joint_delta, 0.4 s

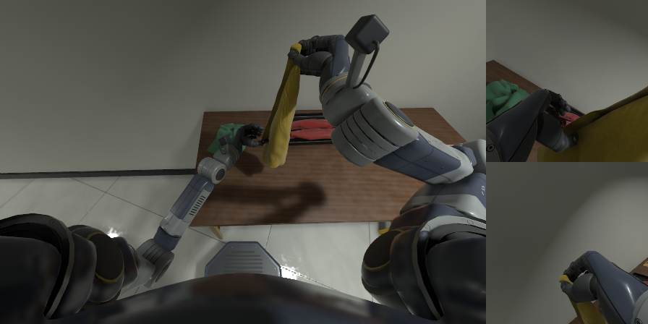R joints 47 81 -62 136 18 -87 132, 477 -108 510, 74 62 -25, 67 -68 29, 0, tips 15 44 123, 21 55 125, 4 54 124, -13 50 122, -27 52 109. L joints 35 11 -66 99 22 -22 72, 516 -74 217, 26 -95 -17, -96 -27 0, 42, tips 15 -19 124, 21 -76 125, 4 -76 125, -13 -74 122, -28 -77 109. Torso joints 646. Base. Head 0 57. Camera 103 -1 674, 54 0 -84, 0 -100 0

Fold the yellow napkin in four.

Rt502507498i500494497m500499499r500500500l500500500 L482498511499482501515490t500495500i500504500m500506500r500506500l500505500 B500500500
